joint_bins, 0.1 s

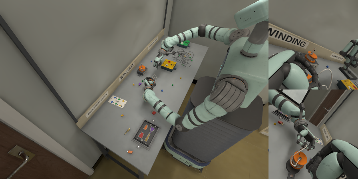R joints 62 51 -68 90 121 -47 -22, 487 -76 129, -10 22 -97, 34 92 18, 0, tips 18 37 68, 15 39 104, 5 37 63. L joints 18 11 -16 82 101 -51 23, 485 12 90, -15 -97 -19, -99 14 5, 0, tips 15 -32 90, 16 -44 91, 6 -37 57. Torso joints 297. Base. Camera 163 737 906, 36 -52 -77, -85 -53 -3

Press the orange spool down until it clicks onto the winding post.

128 128 128 128 128 128 128 0 128 128 128 128 128 128 128 128 128 130 127 127 123 138 128 122 0 128 128 128 128 128 128 128 128 128 128 128 128 128
